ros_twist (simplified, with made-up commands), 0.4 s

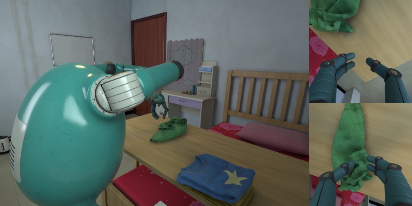R 506 69 926, 8 -14 -99, -35 92 -16, 29, tips 0 -23 146, 12 23 147, -12 22 147. L 617 230 955, 10 -6 -99, -73 67 -11, 25, tips 0 22 146, 12 -21 147, -12 -21 146. Base. Camera -234 -667 1273, 66 71 -24, 73 -68 1

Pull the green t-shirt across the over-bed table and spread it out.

right_twist: {linear: {x: 0.015, y: 0.023, z: -0.027}, angular: {x: -0.14, y: -0.04, z: 0.16}}
right_gripper: {position: 0.029}
right_thumb: {thumb_x: 0.000, thumb_y: 0.000, thumb_z: 0.000}
right_index: {index_x: 0.000, index_y: 0.000, index_z: 0.000}
right_middle: {middle_x: 0.000, middle_y: 0.000, middle_z: 0.000}
left_twist: {linear: {x: 0.013, y: 0.027, z: 0.000}, angular: {x: -0.10, y: -0.07, z: 0.49}}
left_gripper: {position: 0.025}
left_thumb: {thumb_x: 0.000, thumb_y: 0.000, thumb_z: 0.000}
left_index: {index_x: 0.000, index_y: 0.000, index_z: 0.000}
left_middle: {middle_x: 0.000, middle_y: 0.000, middle_z: 0.000}
cmd_vel: {linear: {x: 0.000, y: 0.000}, angular: {z: 0.000}}
